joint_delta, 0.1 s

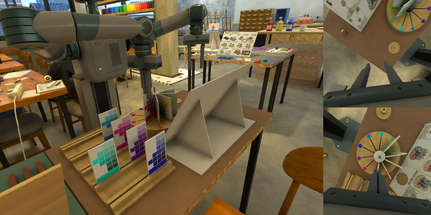R joints 105 29 -97 111 -78 86 -26, 538 -88 152, 0 0 -100, 95 30 0, 3. L joints 121 56 -110 120 -73 87 14, 503 304 190, 0 0 -100, -72 -70 0, 52. Torso joints 618. Base. Camera 1090 -546 431, -65 63 -43, 71 70 -6

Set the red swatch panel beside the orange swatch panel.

R498501499502497498501497 B500500500
